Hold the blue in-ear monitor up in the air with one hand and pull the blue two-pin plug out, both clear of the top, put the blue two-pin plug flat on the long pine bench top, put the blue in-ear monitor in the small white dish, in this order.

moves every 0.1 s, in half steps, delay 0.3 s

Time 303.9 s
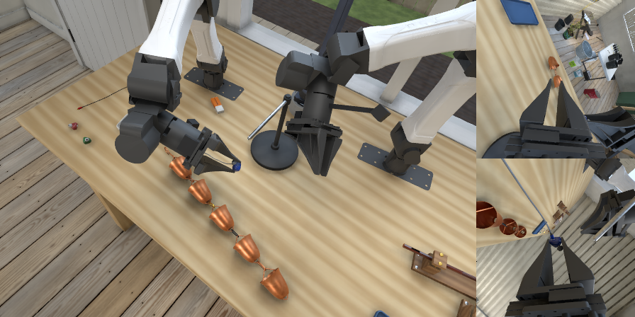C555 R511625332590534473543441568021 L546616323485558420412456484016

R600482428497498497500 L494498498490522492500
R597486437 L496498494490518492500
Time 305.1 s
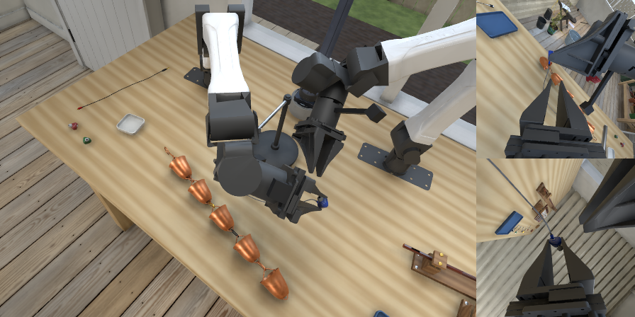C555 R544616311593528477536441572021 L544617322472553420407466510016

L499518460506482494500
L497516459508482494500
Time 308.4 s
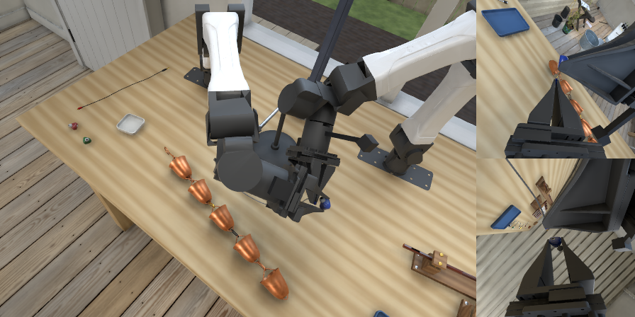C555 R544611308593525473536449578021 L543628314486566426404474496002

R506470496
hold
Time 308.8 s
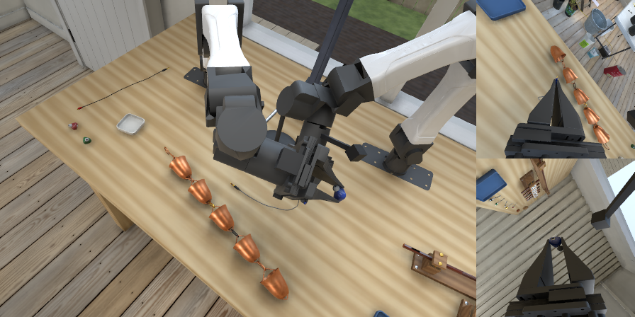C555 R544599305594519470535459584021 L542632316484573433403477498002

R484502516501500503500 L515496492501494511500
R462512532504502506500 L532494485498486520500
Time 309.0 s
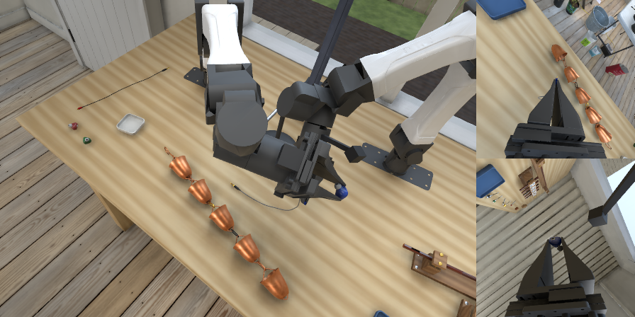C555 R545597305594518470535460585021 L542632316484573433403478498002

R443518544507504511500 L550496483494480530500
R429516550506506513500 L556500483491478533500
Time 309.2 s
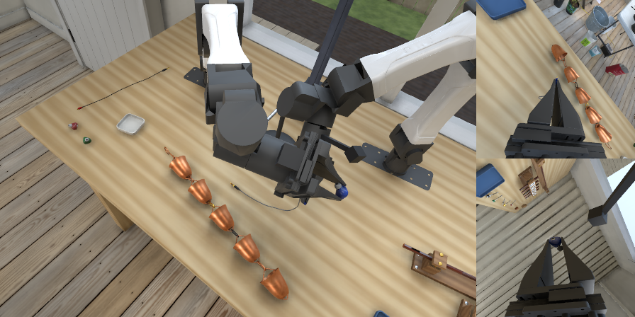C555 R544596305594518470535462586021 L542632315484573433403477498002

R420516556505506516500 L561506482486480535500
R415518565506508519500 L561512480480482535500
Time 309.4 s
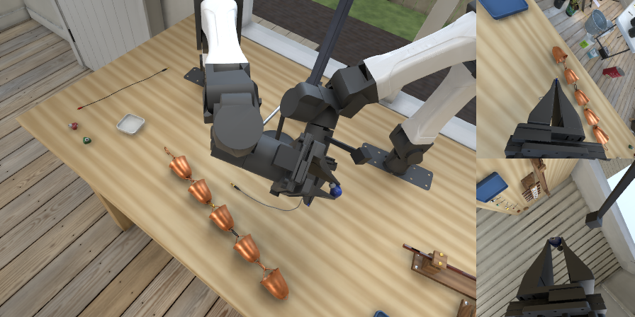C555 R540600308593521469537461585021 L545632314482571432405470493002

R417522565506508519500 L561516482476482534500
R417520567506508521500 L557522481477480532500
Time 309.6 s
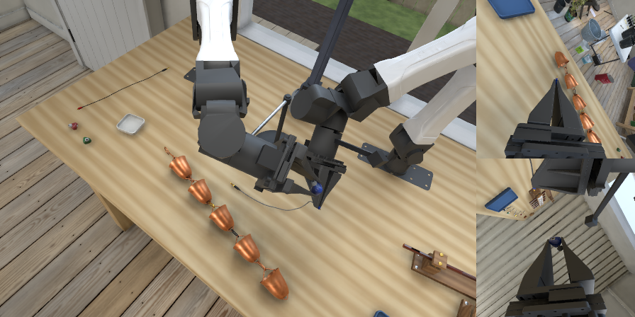C555 R534603312591526468540461583021 L551632312479567429409459488002

R419522566508508521500 L556530483478478529500
R419524568507510523500 L558542483479476525500
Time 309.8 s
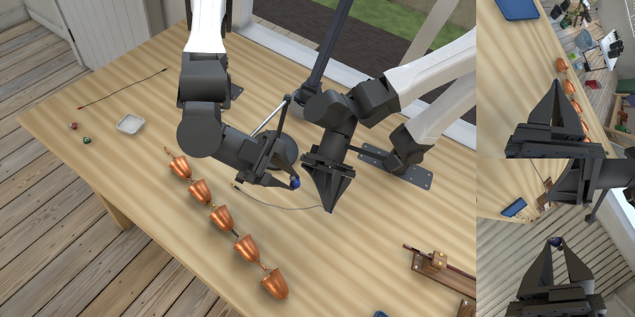C555 R525606318589533467544462581021 L556635311475559423416448487002

R418526570507510523500 L556550485486472525500
R417526572507510523500 L551556487493470527500
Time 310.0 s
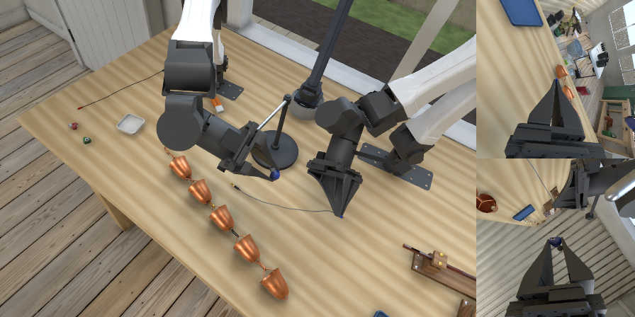C555 R519609323586538467547462580021 L559637310474553419421441486002

R419528572509510524500 L544556489501470528500
R419528574509510524500 L539558492508470526500
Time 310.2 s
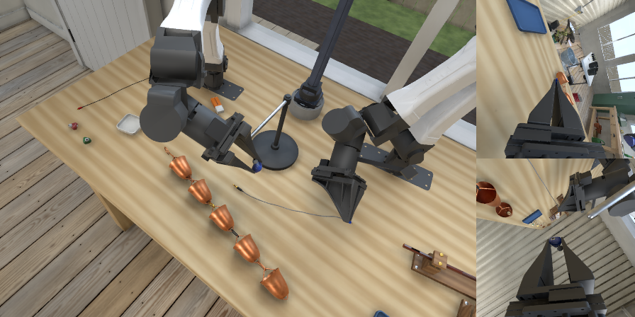C555 R510613330581547465554465576021 L565641308476543413430431485002

R421530573509510524500 L528556492516472527500
R423530574508510526500 L515552494523476527500
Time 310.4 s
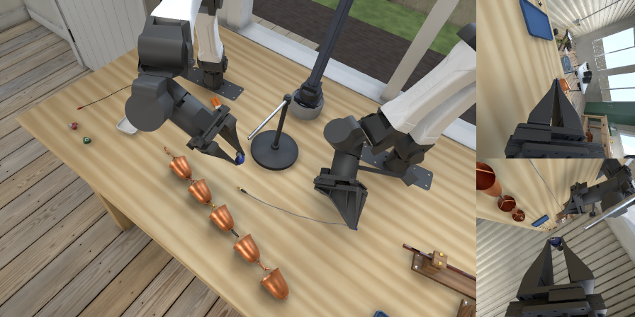C555 R504615335577552464557466575021 L568645307479541411436426481002

R425530574511510525500 L504546493527480526500
R426530577511510525500 L498542493529484527500
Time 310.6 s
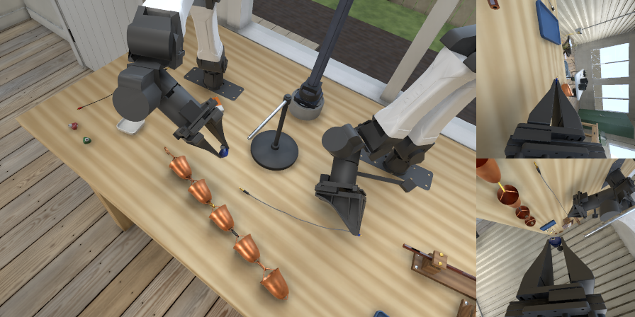C555 R494620343570561463564469571021 L572652306485542411447420471002

R424532578511510525500 L499538496528486524500
R425532580510510522500 L499534497523490520500
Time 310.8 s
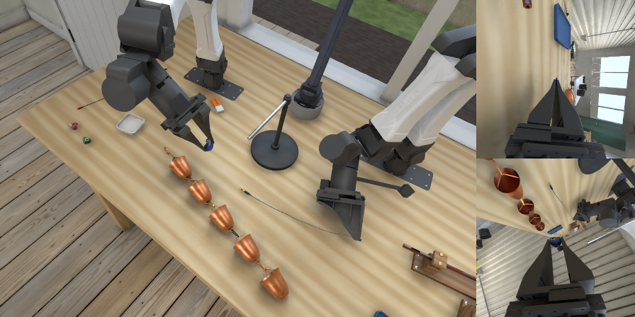C555 R487623349564567463568473568021 L574657306488548413457419461002

R423532580510510522500 L498526499518492515500
R426532579510510522500 L496518499513496511510
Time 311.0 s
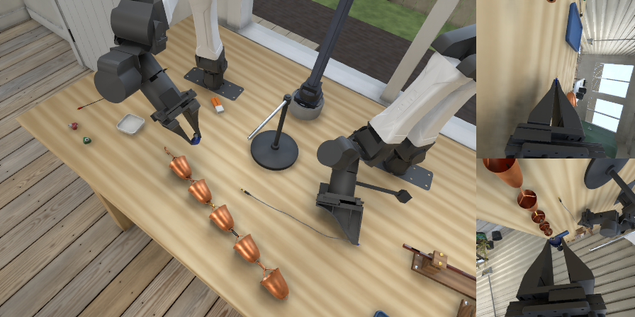C555 R479627356557574463573476564021 L574661305488555418466420451002

R425532574510508522500 L494510498506498506509
R424532572508508521500
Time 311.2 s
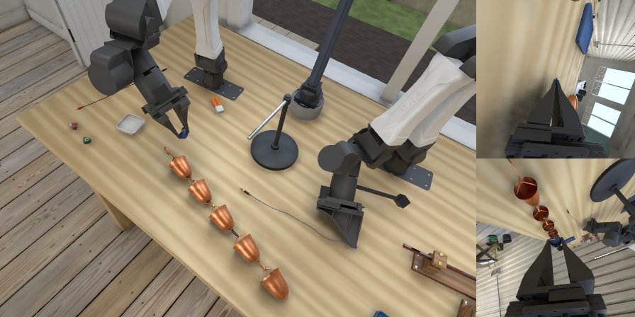C555 R472630363550578463577480561021 L574664305488560421473421444002

R421532573508508521500
R423532574508508521500 L497506501506500502506
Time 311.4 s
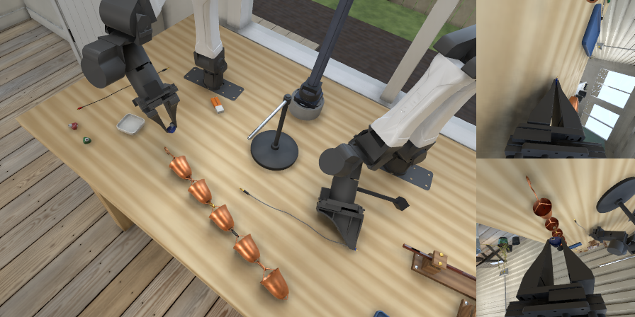C555 R464634369542583464580484558021 L574664305487561422476422442012

R422534571507508523500 L499498508504500501500
R420534570508508526500 L504492518504502499506
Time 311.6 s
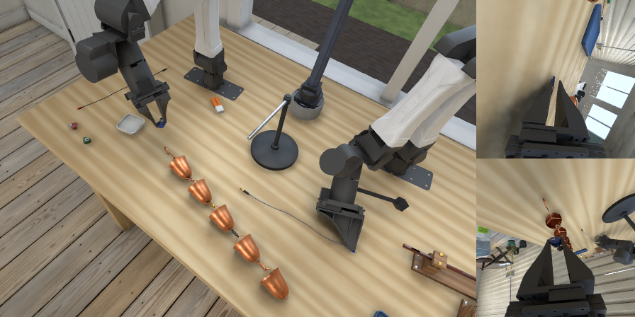C555 R459636374537586465582487556021 L574665305487561422476422442011

R419536568510510527500 L504474525501502503500
R424536563510510528500 L502462532502502501506
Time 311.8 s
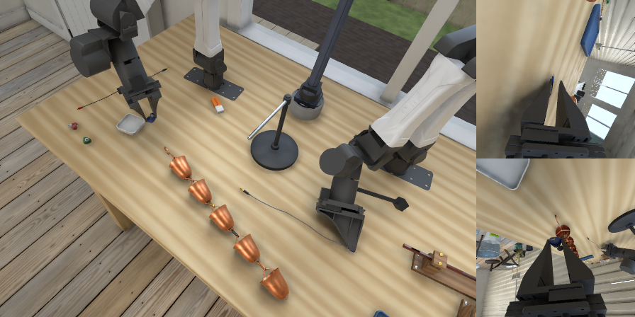C555 R451640381531589466584491553021 L574664304487561422477421443017

R441532550510510528500 L503442535
R459526535508510526500 L506430534
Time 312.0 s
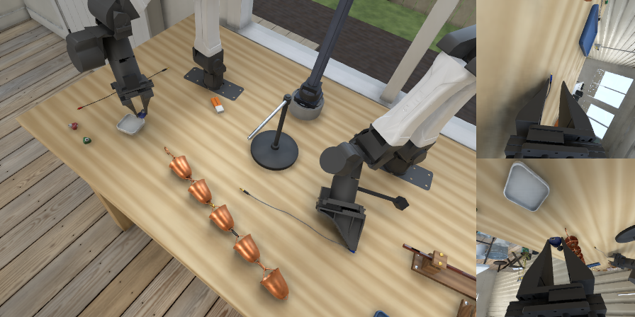C555 R442644389521593469587497550021 L574662306486561422477421443023

R477516518506508521500 L503434524
R489510507503508516500 L501450515
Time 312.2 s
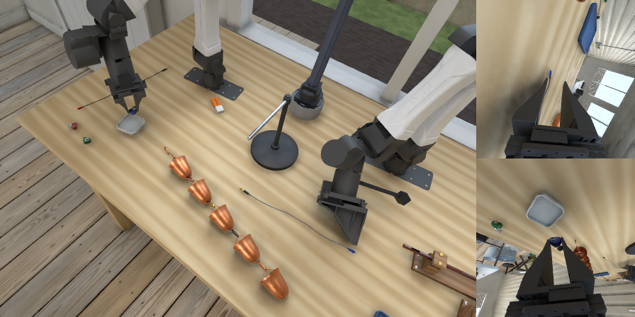C555 R435648395511595472588503546021 L574659309485561422477421443029

L501472509
hold
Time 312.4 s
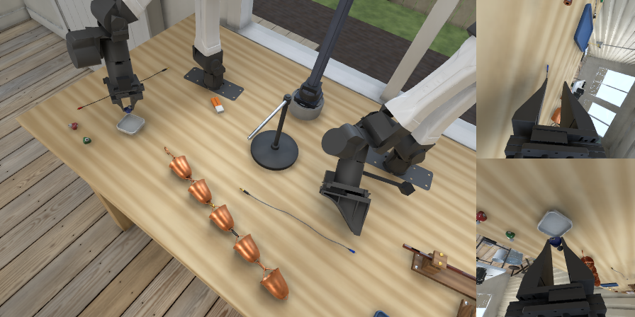C555 R432651397504597475589508545021 L575652312485562423476422442029

hold
L498488499499498504500
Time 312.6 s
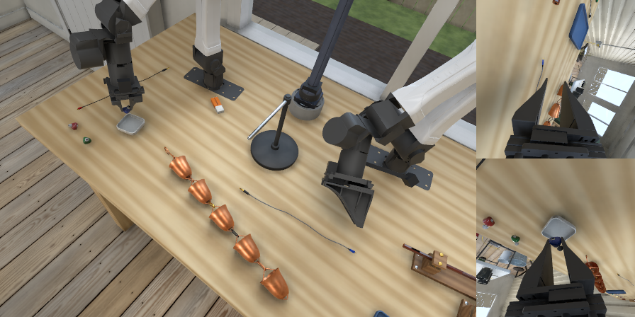C555 R431652398500597476590511543021 L575649313485562423476422442029

hold
R500498500
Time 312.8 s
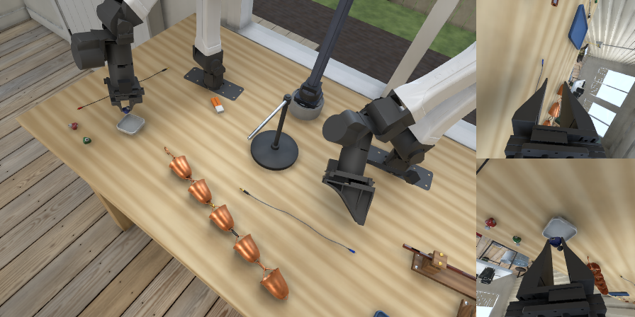C555 R431652398499597476590511542021 L575649314486562423476422442029

L496492499499498502500
L497498495505500497500
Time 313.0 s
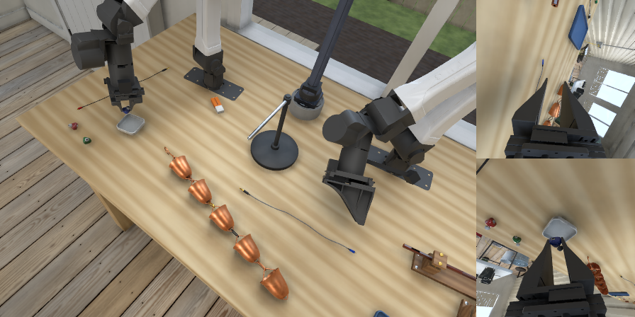C555 R431652398499597476590511542021 L575648314486562423476422442029

L497508495515502492497
L499514491523502487500
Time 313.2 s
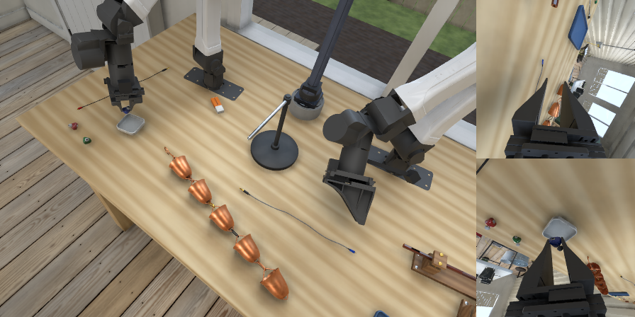C555 R431652398499597476590511542021 L575648314486562423476422442029

L499514489530502487500
L496514488532502485500
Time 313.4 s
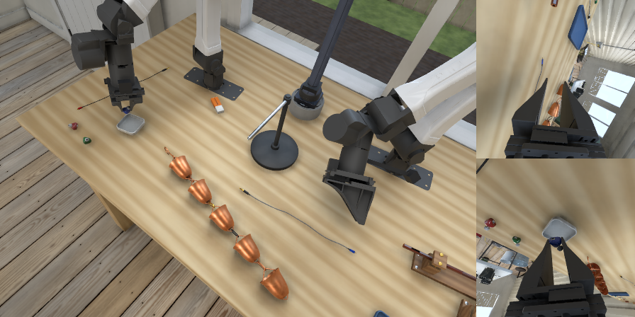C555 R431652398499597476590511542021 L575648314486564424476424440029

L496514488534504486500
L494516487537504485500
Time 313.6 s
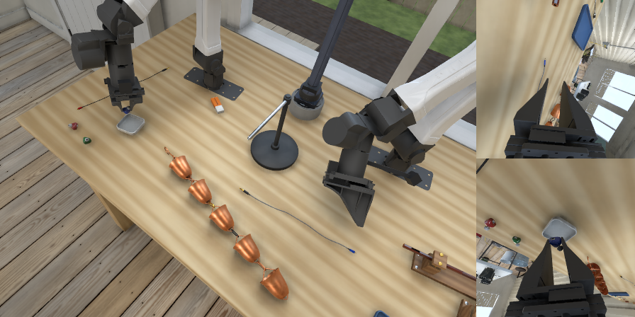C555 R431652398499597476590511542021 L576650313490571430472430434026

L494516485537504485497
L492516485537504485500
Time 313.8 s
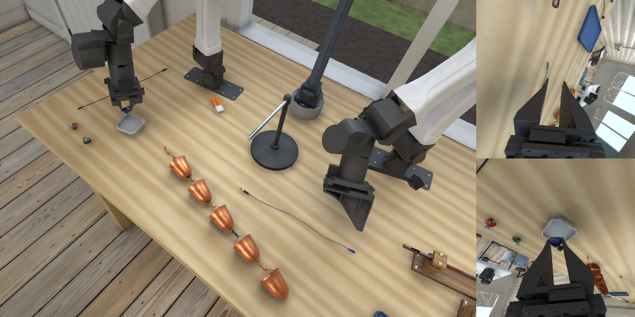C555 R431652398499597476590511542021 L576651312493578438469439427026

L494516485538502487497
L494514485538502487500
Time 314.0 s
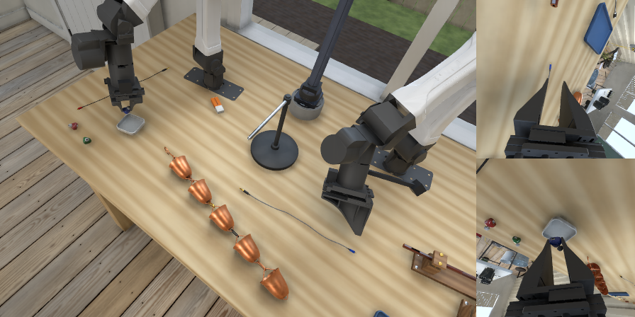C555 R431652398499597476590511542021 L576653311498585448465450420026

L496516486538504487500
L496516488537504485500
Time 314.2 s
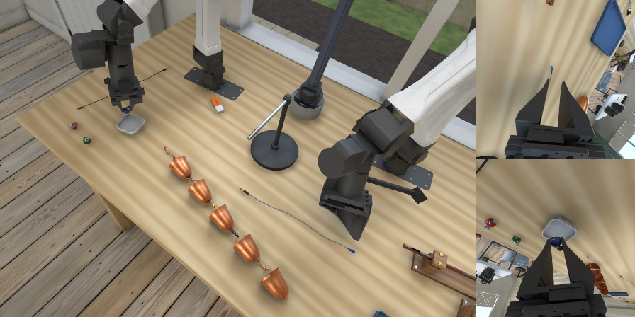C555 R431652398499597476590511542021 L575654310501590456463459417023

L497516489537502485497
L496516486537502485500
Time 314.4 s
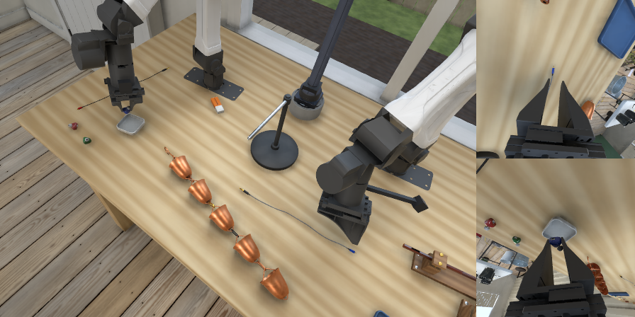C555 R431652398499597476590511542021 L575655308506595470461475411022

L498516487538502487500
L497514489533502488500
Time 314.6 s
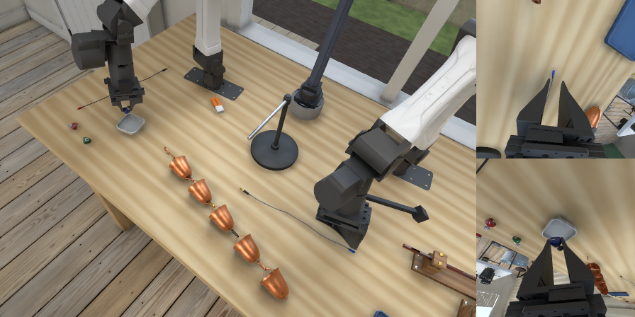C555 R431652398499597476590511542021 L575657307512598481459488409019

L499512491528502490500
L498510493521502492500
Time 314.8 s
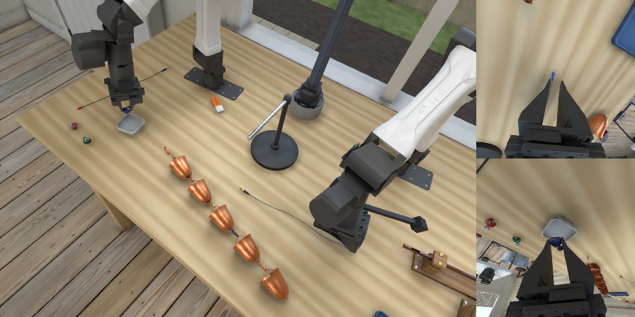C555 R431652398499597476590511542021 L575658306517598493459501409019

L497510495516502495497
hold
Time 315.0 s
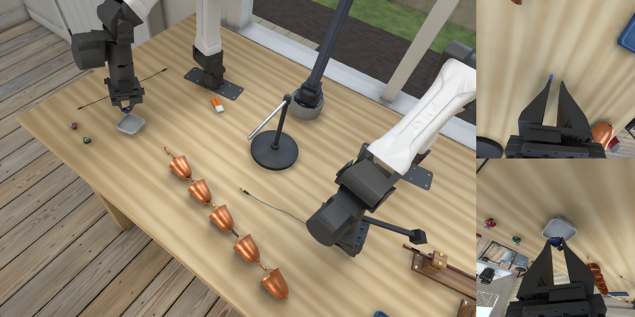C555 R431652398499597476590511542021 L575659305521598503459512410019

L498506499506500500500
hold
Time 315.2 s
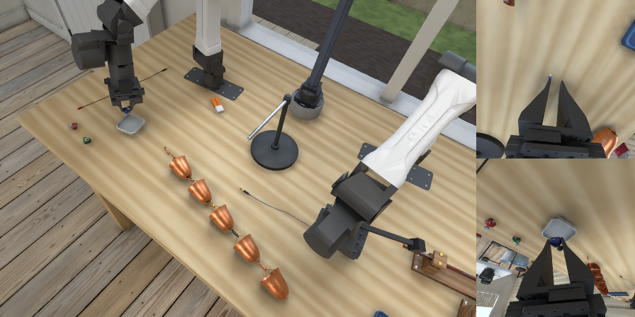C555 R431652398499597476590511542021 L575659305524597509459519411019

hold
L498502499
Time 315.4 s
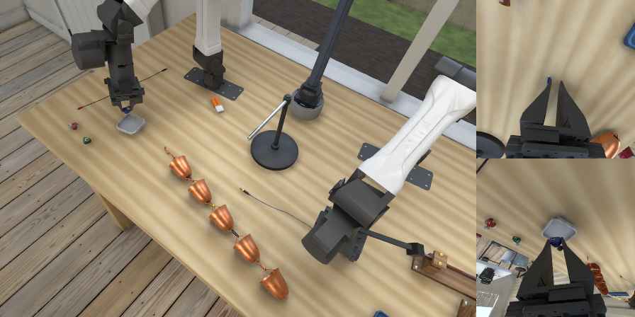C555 R431652398499597476590511542021 L575660304525596511459520411016

hold
hold
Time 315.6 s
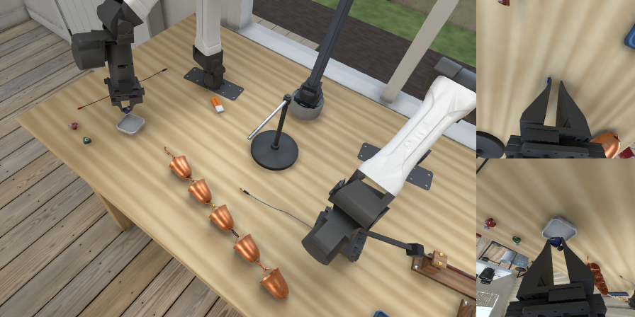C555 R431652398499597476590511542021 L575660304524596511459521411016

hold
L506496515503498497503
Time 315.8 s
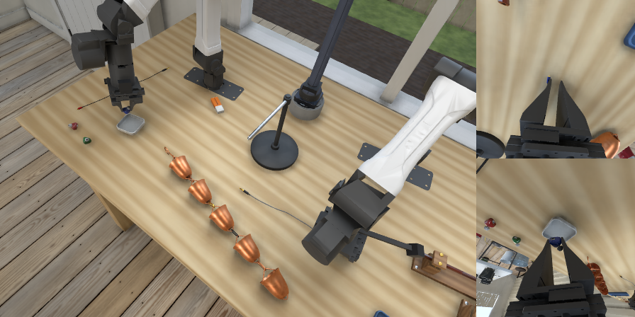C555 R431652398499597476590511542021 L575659304524596511459520411016

L510492527503496492500
L511504529504496489500
L509518524504498489500
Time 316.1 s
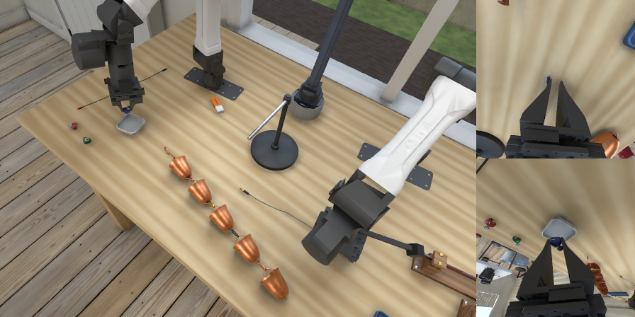C555 R431652398499597476590511542021 L575659304525596511459520411016

L506522513
L503522503
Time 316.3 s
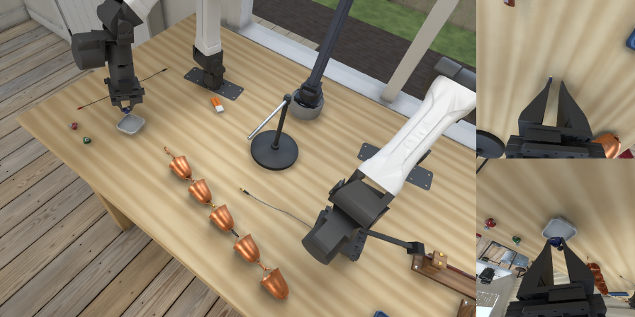C555 R431652398499597476590511542021 L576659306526596512460522411019

L502520501501500496496
hold
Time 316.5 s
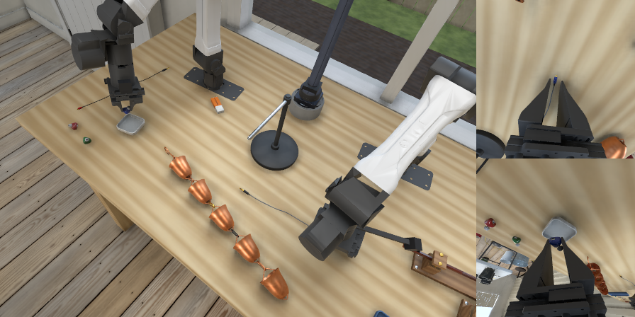C555 R431652398499597476590511542021 L576660308528595513462523411019

L503518503502500494496
hold
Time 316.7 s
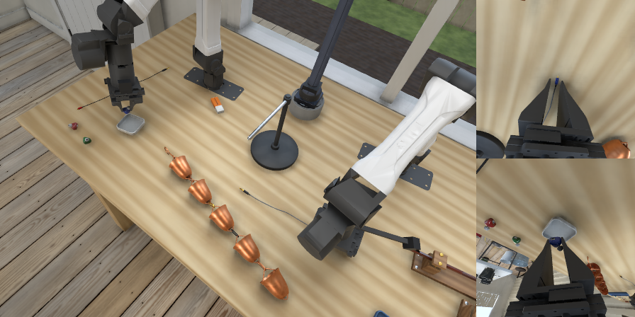C555 R431652398499597476590511542021 L576660308528595513462523411018

L503518503501498496497
hold
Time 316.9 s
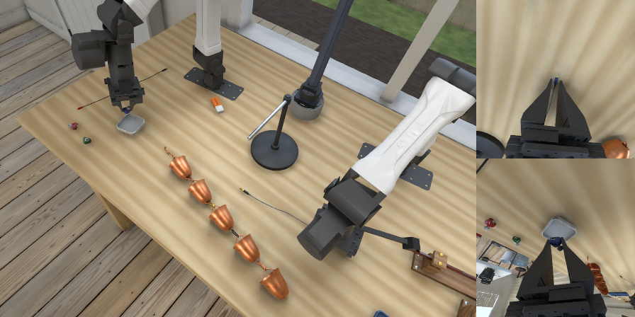C555 R431652398499597476590511542021 L575661308528595512461523411011

L504518506504500495497
hold
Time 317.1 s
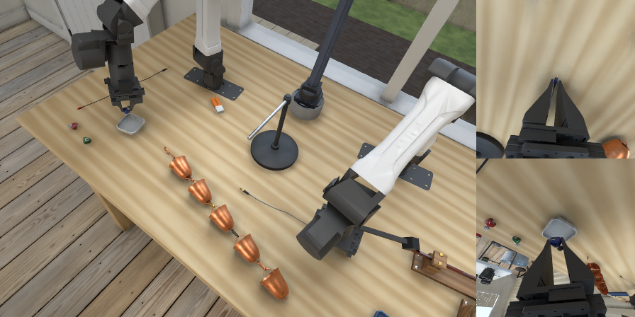C555 R431652398499597476590511542021 L575661308529595511461522410006

hold
hold
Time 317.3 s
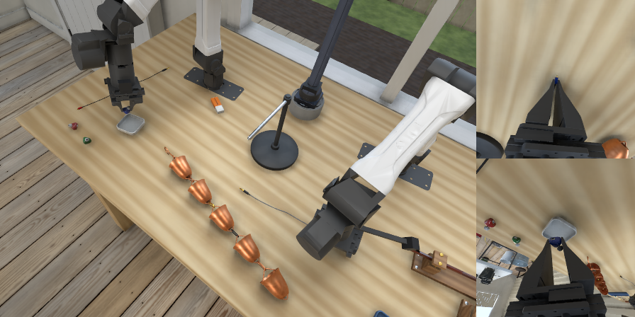C555 R431652398499597476590511542021 L575661307528595511462522410005

L504516506503498497500
L503510503492500504506
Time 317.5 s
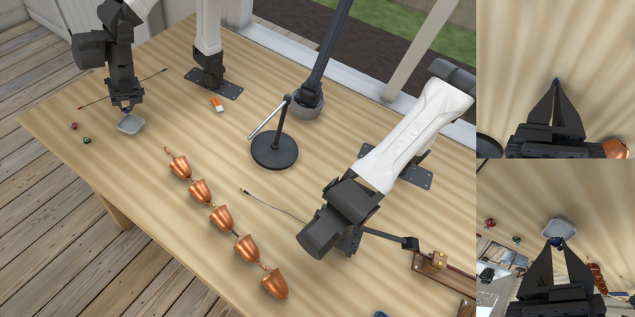C555 R431652398499597476590511542021 L575661307529595511462522410004

L500506500480500510500
L501504498472500514500
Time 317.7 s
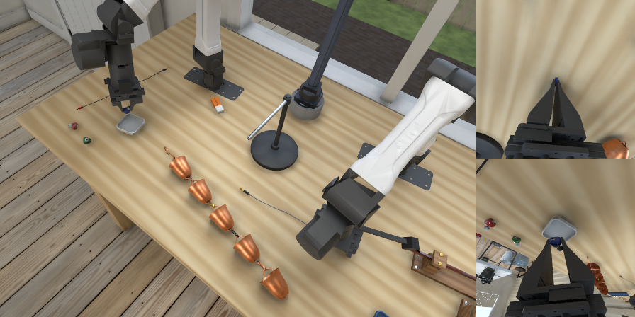C555 R431652398499597476590511542021 L575661307529595511462522410004

L501502496465500516500
L502500494463500517500
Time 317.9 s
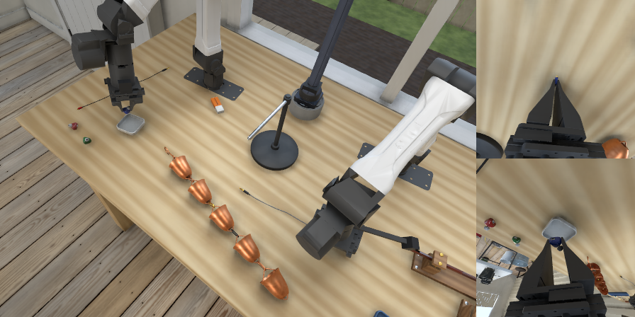C555 R431652398499597476590511542021 L575661307526596507461518410004

L500498494460500518500
L498496493460500518500
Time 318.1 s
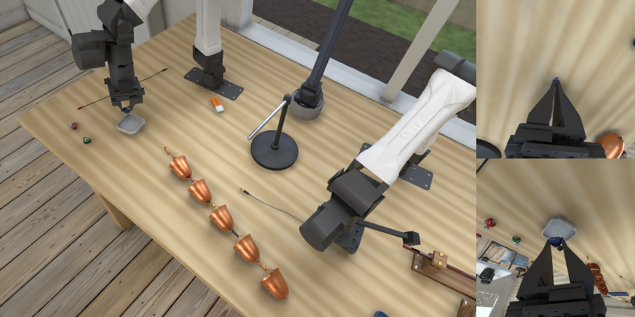C555 R431652398499597476590511542021 L575662307522598499460508409004

L499496496460500518500
L500494494460498518500
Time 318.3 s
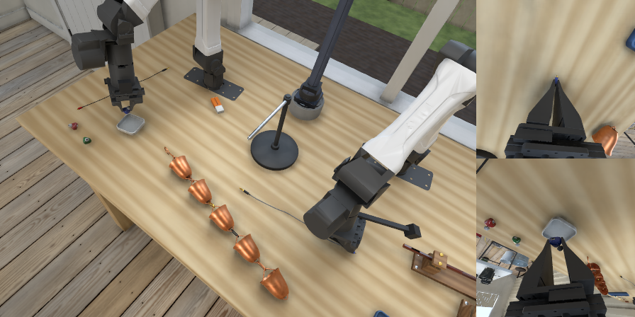C555 R431652398499597476590511542021 L575663307516598487460494409004

L502494494461498517500
L501496496461500517500
